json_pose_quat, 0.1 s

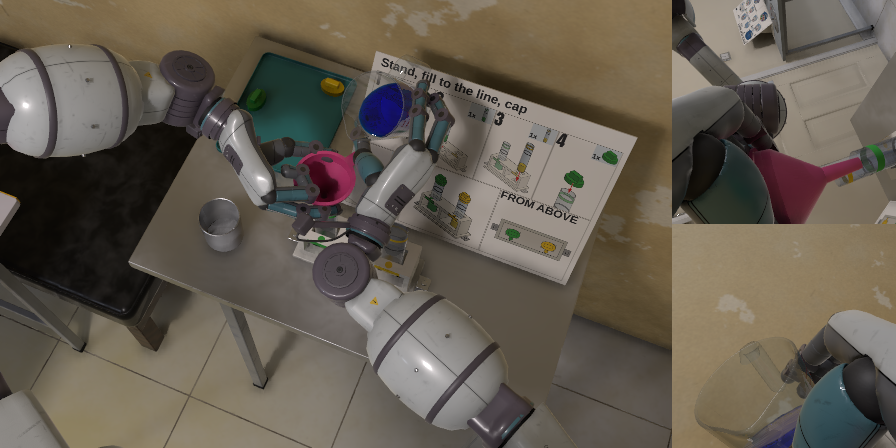R 720 393 316, 65 75 -13, 67 -49 56, 83, tips 21 5 153, 28 113 158, 5 105 154. L 595 402 250, 71 -62 -33, 65 76 -1, 46, tips 22 -12 153, 22 -101 155, 9 -55 80. Camera 226 3 1281, 29 30 -91, 71 -70 -1
{"right": {"position": [0.720, 0.393, 0.316], "rotation": [0.084, -0.563, -0.500, -0.653], "gripper": 0.083, "thumb": [0.021, 0.005, 0.153], "index": [0.028, 0.113, 0.158], "middle": [0.005, 0.105, 0.154]}, "left": {"position": [0.595, 0.402, 0.250], "rotation": [0.539, 0.281, 0.767, -0.205], "gripper": 0.046, "thumb": [0.022, -0.012, 0.153], "index": [0.022, -0.101, 0.155], "middle": [0.009, -0.055, 0.080]}}

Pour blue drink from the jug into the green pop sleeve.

{"right": {"position": [0.713, 0.393, 0.303], "rotation": [0.078, -0.548, -0.504, -0.663], "gripper": 0.068, "thumb": [0.025, 0.041, 0.150], "index": [0.028, 0.103, 0.159], "middle": [0.006, 0.094, 0.153]}, "left": {"position": [0.595, 0.402, 0.236], "gripper": 0.031, "thumb": [0.022, -0.020, 0.153], "index": [0.022, -0.094, 0.155], "middle": [0.009, -0.056, 0.080]}}
